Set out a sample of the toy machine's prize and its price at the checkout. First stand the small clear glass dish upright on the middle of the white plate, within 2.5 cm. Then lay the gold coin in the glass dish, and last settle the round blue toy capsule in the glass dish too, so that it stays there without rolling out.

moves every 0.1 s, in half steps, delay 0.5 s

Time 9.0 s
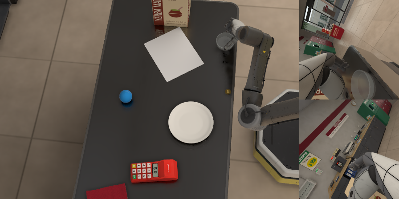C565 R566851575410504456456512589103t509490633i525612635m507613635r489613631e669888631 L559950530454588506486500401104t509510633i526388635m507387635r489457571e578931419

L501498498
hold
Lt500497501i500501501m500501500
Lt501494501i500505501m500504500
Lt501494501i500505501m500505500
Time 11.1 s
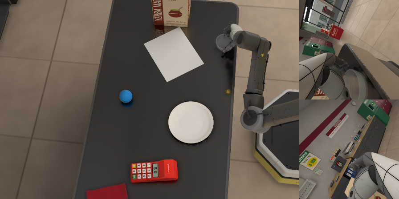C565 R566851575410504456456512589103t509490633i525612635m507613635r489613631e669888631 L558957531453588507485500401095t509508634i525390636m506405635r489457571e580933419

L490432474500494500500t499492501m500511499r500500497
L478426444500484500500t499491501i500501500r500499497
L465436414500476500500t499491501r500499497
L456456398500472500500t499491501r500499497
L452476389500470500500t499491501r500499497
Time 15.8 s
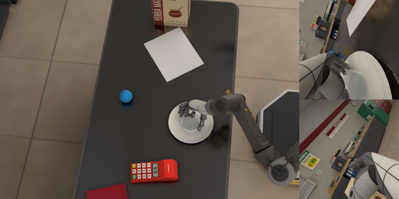C565 R566851575410504456456512589103t509490633i525612635m507613635r489613631e669889631 L513955430468588465574500433087t510503634i525398637m506404635r489454560e600928363

Lt500501500i500498500m500499500
Li500498500m500499500
Lt500503500i500497500m500496500
Lt499503500
Li500498500m500496500r500501502
Li500498499m500494500r500501505
L502494499t500499500m500492500r500502508
L502482499i500497499m500493500r500502507
L501468498i501495498r500501505
L501450498502502499500r500501503
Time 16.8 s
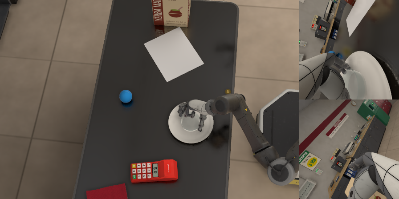C565 R566851575410504456456512589103t509490633i525612635m507613635r489613631e669889631 L513956430468588464574500433097t509509633i525393637m506399635r489454560e600928363

L511436503504510499500r500500502
L537424521505526496500
L565428538509542493500r500500501
L583450549510552493500
L591474555513556494500
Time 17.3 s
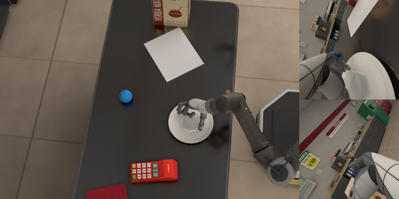C565 R566851575410504456456512589103t509490633i525612635m507613635r489613631e669889631 L513951430468588465574500433099t509508633i525395637m507390635r489456569e598926362

L591490557514556492500
L589498556514556490500
L589500558514556492500
L589504558512554492500
L584514553510548493500
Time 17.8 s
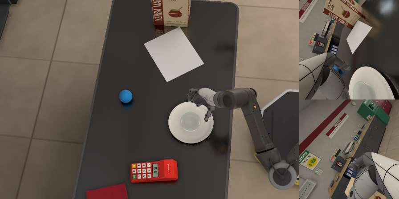C565 R566851575410504456456512589103t509490633i525612635m507613635r489613631e669889631 L529935441461591485543504410099t509508633i526395637m506390635r489457571e599917354

L571526546510540493500
L554534535509530493500
L535534521505520496500
L517520510503510497500
hold
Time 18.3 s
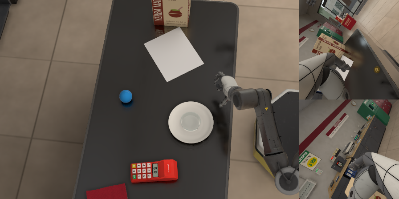C565 R566851575410504456456512589103t509490633i525612635m507613635r489613631e669889631 L550935456465593510501511401100t509508633i526395637m507390635r489457571e601914350

hold
hold
hold
Li498494498m500510500
Lt500501500i495494498m499536491
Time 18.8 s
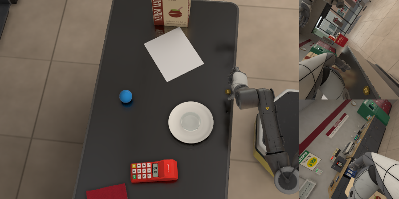C565 R566851575410504456456512589103t509490633i525612635m507613635r489613631e669889631 L560942464472594521481516403100t509508633i526395637m506390635r489457571e602916351

Lt500502500i493493498m499557467
Li493495498m500549451
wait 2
Lm501502493
Lm501500494
L502502499t501496501i500502501
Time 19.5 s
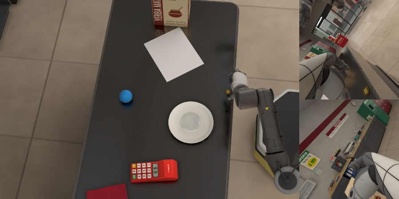C565 R566851575410504456456512589103t509490633i525612635m507613635r489613631e669889631 L560942464472594521482516403079t509510633i520390635m505439614r489457571e602916351

L498510501497500497500t501492501i500506501
L495518504493500491500t502490501i500509501
L493520504490498488500t502490500i500510500
L495520505490498486500t502491500i500509500
L495522504490498486500t502491497i500510498
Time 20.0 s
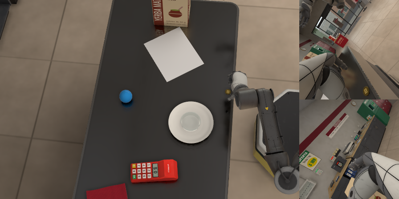C565 R566851575410504456456512589103t509490633i525612635m507613635r489613631e669889631 L560942464472594521482516403073t509510633i516388634m507453581r489457571e602916351

L495520504490498486500t502491493i500510494
L495520504490498486500t503490491i500510491
L493520504490498486500t502491491i500509490
L495522504490500486500t501495497i500503498
L497522505490500488500t500497500i500503501m500500499r500500499
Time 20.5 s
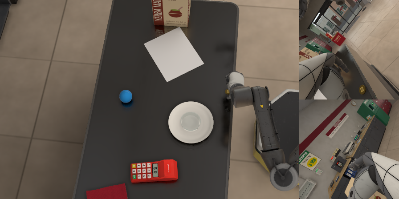C565 R566851575410504456457512589103t509490633i525612635m507613635r489613631e669889631 L558948465482597513484510402048t511493634i516404635m507453580r489457571e597916356

L497520503491498490500t500502501i500501498m499500500r500500501
L496520501493498490500t500500498i500503497r500500501
L498522501t500498497i500502497m500500501
L498522501498500499500t501496498
L501518498t500499500r500500499
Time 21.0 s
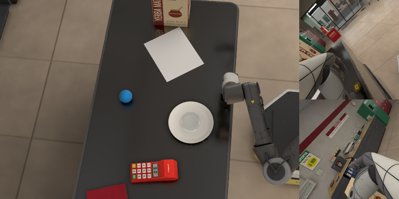C565 R566851575410504456457512589103t509490633i525612635m507613635r489613631e669889631 L557954466494600505486504401031t514481624i516416626m507453580r489457571e591916362

L501514498t500499501i501504499m500500499
L502512499t500501500i500501500m499500500
L502508499i500501500m499500500
L501504498t500497499i500503500m500500499r500500499
Lt500492499i501507499m501500496r500500497
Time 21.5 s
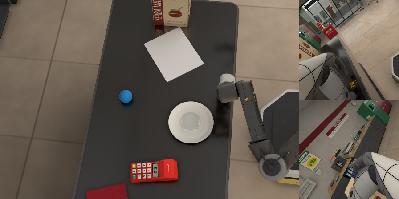C565 R566851575410504456456512589103t509490633i525612635m507613635r489613631e669889631 L556961466500600500487500401027t515479622i517419623m507453580r489457572e590918364

Lt501493499i501506499r500500497
Lt500495499i500502499m500500497r500500497
Lt500497500i500503500m500500497r500500497
Lt500497500m500500497r500500497
Lt500498500m500500497r500500497
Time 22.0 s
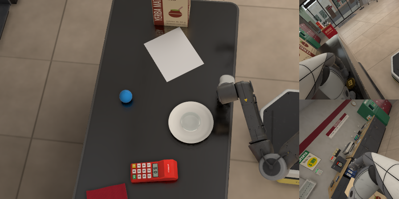C565 R566851575410504456456512589103t509490633i525612635m507613635r489613631e669889631 L556962466499600500487500401025t515479622i517423623m506453579r489457571e590919365

Lt500497500i500503500m500500497r500499497
Lt500497500i500503500m500500497
Lt500497500m500499497
Lt500497500i500503500r500499499
L502496499
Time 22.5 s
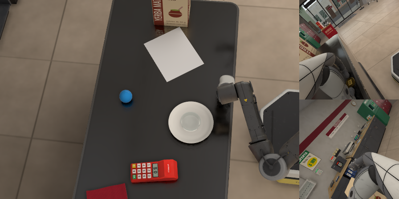C565 R566851575410504456456512589103t509490633i525612635m507613635r489613631e669889631 L556963466499600500487500401014t516471621i518429622m507453574r489457565e590919364

L502486499t500497500i500503500r500499499
L502476499
L501470498t500498500i500502500m500500501
L499464496500496500500m500501502r500500502
L491446490500486500500i500503499m500501503
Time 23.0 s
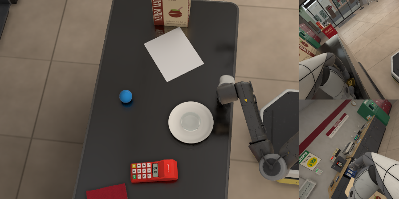C565 R566851575410504456456512589103t509490633i525612635m507613635r489613631e669889631 L556963466499600500487500401011t517469622i518432622m507452569r489455563e590919365

L480432481502474499500t500498499r500501502
L466434468502464499500t500497499m500500502r500501502
L452448457500456500500
L447464453500452500500i500504499
L445478451500450500500t500496499i501504499m500500499r500500499
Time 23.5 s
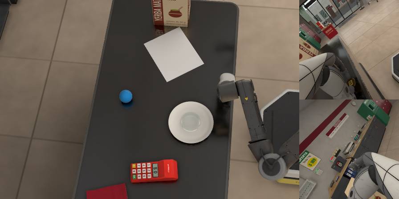C565 R566851575410504456456512589103t509490633i525612635m507613635r489613631e669889631 L556955466499600500489499401010t517469622i518432623m507452571r489455563e589915363

L445488451500450500500i501505499r500499498
L445494453498452501500t500495499i501505498m500500498
L447498453499452502500t500495499m500499498r500499498
L444500449499452502500t500495499
L440504449501452502500
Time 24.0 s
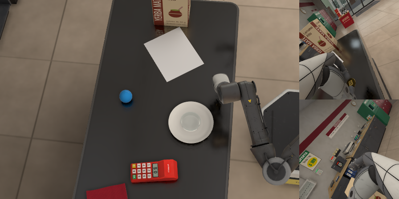C565 R566851575410504456456512589103t509490633i525612635m507613635r489613631e669889631 L544941456500600500527500404010t517469622i518433623m507453573r489456565e591909356

L439508447500452500500
L439516447498456501500
L445522451499464502500
L464532469499480502500
L483532484
